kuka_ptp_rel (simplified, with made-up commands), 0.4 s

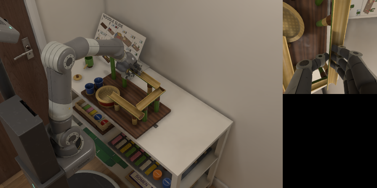R joints 1 4 16 120 -24 35 17, 593 105 223, 47 1 -88, 88 0 47, 0, tips 0 -14 175, 30 10 178, 0 10 178, -30 10 178. Torso joints 640. Base. Camera -287 -853 1371, 49 50 -71, 71 -70 0

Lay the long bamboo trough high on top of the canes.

PTP_REL {A1 0.01, A2 -0.06, A3 0.01, A4 0.03, A5 0.03, A6 0.01, A7 -0.03}
GRIP(20.9)
SET_thumb({thumb_x 0.0, thumb_y -9.7, thumb_z 1.2})
SET_index({index_x 0.0, index_y 11.5, index_z 0.3})
SET_middle({middle_x 0.0, middle_y 10.9, middle_z 0.3})
SET_ring({ring_x 0.0, ring_y 10.9, ring_z 0.3})
